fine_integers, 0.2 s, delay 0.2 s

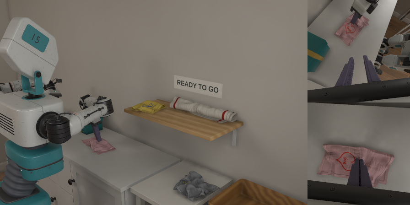R 495 134 82, 24 -3 -97, -12 -99 0, 2. L 388 357 207, 6 -53 -85, -82 -51 26, 30. Base. Camera -529 -1360 839, 68 68 -29, 71 -71 -1
49532,13377,8154,31000,-1816,3875,200,38842,35651,20684,23543,-12037,4176,2993,0,0,0

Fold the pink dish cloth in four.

49323,13458,7644,30948,-1793,3694,0,38832,35650,20663,23545,-12039,4176,2993,5,-13,-3
